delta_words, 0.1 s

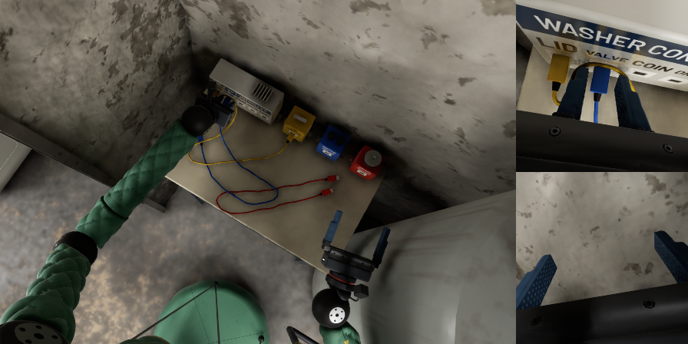R 244 1008 81, 34 -21 92, 93 17 -31, 110. L -99 1325 499, 33 76 55, 86 0 -52, 31. Base. Camera 1380, 0 98 20, 100 0 0

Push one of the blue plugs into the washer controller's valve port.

R right 0 L left 3 up 4 near 2 tipaway 0 open 1 B500500500
